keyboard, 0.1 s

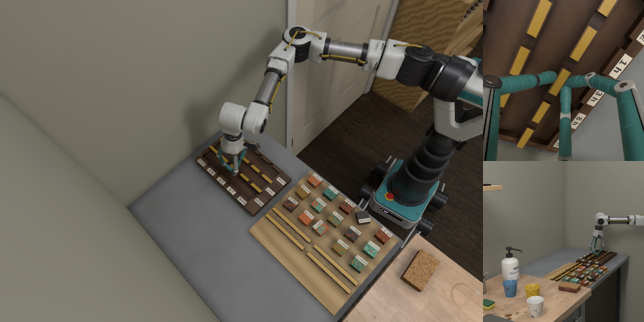R -153 1109 594, -12 99 -9, -72 -15 -68, 8, tips 0 -17 198, 5 6 197, -4 6 197. Base. Camera 1145, -10 87 49, 99 11 0

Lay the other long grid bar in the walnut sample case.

> x8
